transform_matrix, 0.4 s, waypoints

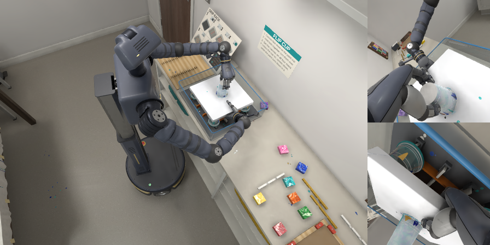R 554 5 101, -18 98 8, 7 10 -99, 0, tips 16 32 123, 21 46 124, 5 45 122, -13 47 121, -28 48 109. L 539 88 194, -1 -8 -100, 1 100 -8, 44, tips 17 -14 124, 24 -73 125, 6 -72 125, -10 -42 56, -22 -42 51. Base. Camera 88 -720 1274, 12 48 -87, 97 -24 0
right matrix: 0.982 0.070 -0.177 0.554 0.170 0.095 0.981 0.005 0.085 -0.993 0.082 0.101; gripper: 0.000; thumb: 0.016 0.032 0.123; index: 0.021 0.046 0.124; middle: 0.005 0.045 0.122; ring: -0.013 0.047 0.121; little: -0.028 0.048 0.109
left matrix: -1.000 0.008 -0.011 0.539 0.009 0.996 -0.085 0.088 0.010 -0.085 -0.996 0.194; gripper: 0.044; thumb: 0.017 -0.014 0.124; index: 0.024 -0.073 0.125; middle: 0.006 -0.072 0.125; ring: -0.010 -0.042 0.056; little: -0.022 -0.042 0.051
base: 0.000 0.000 0.000

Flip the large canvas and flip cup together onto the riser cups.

right matrix: 0.983 0.073 -0.169 0.554 0.163 0.086 0.983 0.004 0.086 -0.994 0.073 0.100; thumb: 0.018 0.058 0.112; index: 0.018 0.022 0.109; middle: 0.005 0.036 0.116; little: -0.027 0.048 0.109
left matrix: -1.000 0.005 -0.014 0.539 0.006 0.997 -0.081 0.088 0.013 -0.081 -0.997 0.189; gripper: 0.029; thumb: 0.018 -0.024 0.123; index: 0.023 -0.068 0.125; middle: 0.006 -0.067 0.124; ring: -0.010 -0.042 0.057; little: -0.021 -0.042 0.051
